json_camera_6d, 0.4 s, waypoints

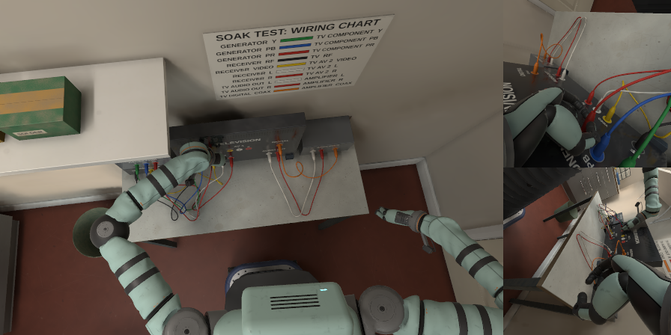R 445 145 1098, 7 -14 99, -98 -18 5, 9, tips 14 24 91, 15 54 92, 5 37 62. L -138 -27 1126, -38 -8 92, -92 -2 -39, 1, tips 15 -29 90, 16 -48 91, 6 -37 54. Base. Camera 1218, 0 -28 -96
{"right": {"position": [0.445, 0.145, 1.098], "rotation": [-0.172, 0.974, 0.146, -0.983, -0.180, 0.046], "gripper": 0.009, "thumb": [0.014, 0.024, 0.091], "index": [0.015, 0.054, 0.092], "middle": [0.005, 0.037, 0.062]}, "left": {"position": [-0.138, -0.027, 1.126], "rotation": [-0.051, 0.997, 0.065, -0.922, -0.022, -0.387], "gripper": 0.001, "thumb": [0.015, -0.029, 0.090], "index": [0.016, -0.048, 0.091], "middle": [0.006, -0.037, 0.054]}, "base": [0.000, 0.000, 0.000]}

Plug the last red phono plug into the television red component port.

{"right": {"position": [0.445, 0.145, 1.099], "rotation": [-0.177, 0.973, 0.145, -0.981, -0.187, 0.052], "gripper": 0.008, "thumb": [0.014, 0.023, 0.090], "index": [0.015, 0.054, 0.092], "middle": [0.005, 0.036, 0.062]}, "left": {"position": [-0.140, -0.033, 1.127], "rotation": [-0.067, 0.995, 0.069, -0.923, -0.036, -0.384], "gripper": 0.001, "thumb": [0.017, -0.051, 0.077], "index": [0.020, -0.028, 0.076], "middle": [0.006, -0.037, 0.053]}, "base": [0.000, 0.000, 0.000]}
